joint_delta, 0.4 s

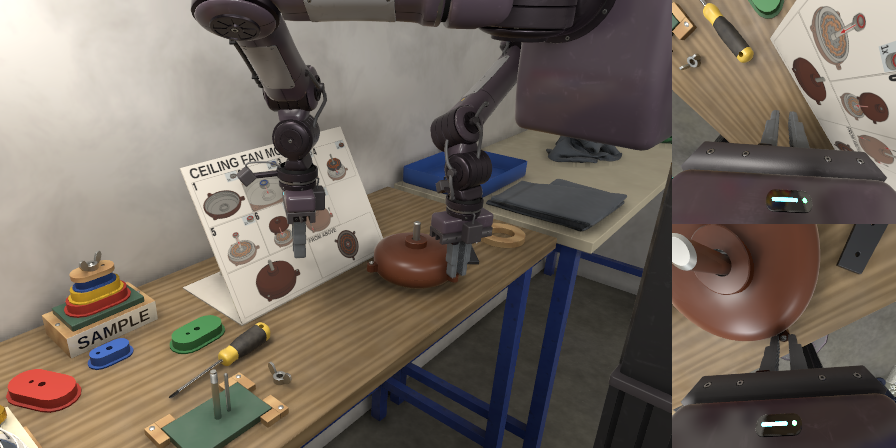R joints 66 22 -115 106 -61 -30 14, 288 -59 51, 0 0 -100, -40 -91 0, 13. L joints 91 41 -123 99 -58 -4 20, 453 208 132, 0 -1 -100, 81 -59 1, 13. Torso joints 924. Base. Camera -215 796 577, 64 -65 -41, -71 -70 1

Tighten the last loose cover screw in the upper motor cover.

R553476436509543534161500 L500500500499500500500500 B500500500
